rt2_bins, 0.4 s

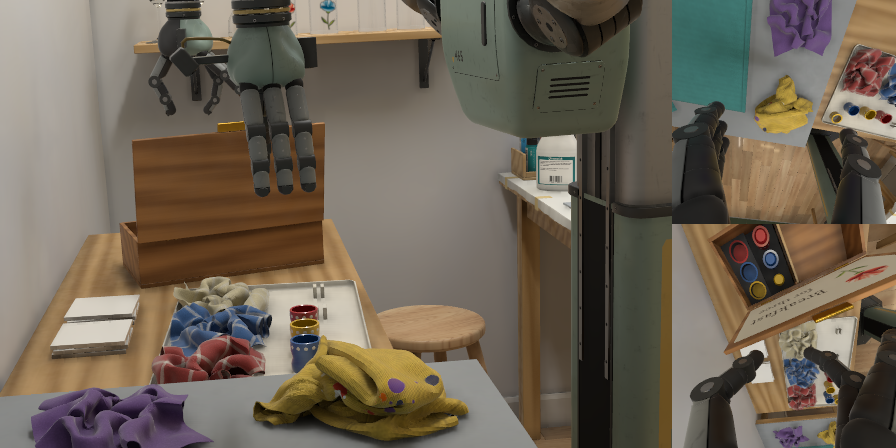R 515 -368 326, 1 -1 -100, -98 20 -1, 46, tips 0 -33 144, 23 103 129, 0 31 147, -23 102 129. L 495 381 331, -1 0 -100, 0 -100 0, 126, tips 0 76 145, 23 -74 147, 0 -74 147, -23 -74 147. Base. Camera 665 1471 511, -21 -95 -22, -97 22 -5

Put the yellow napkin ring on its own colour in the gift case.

0 114 195 118 127 128 155 162 128 128 128 128 128 128 128 128 128 128 128 128 128 128 128 128 128 128 0 128 128 128 128 128 128 128 128 128 128 128 128 128 128 128
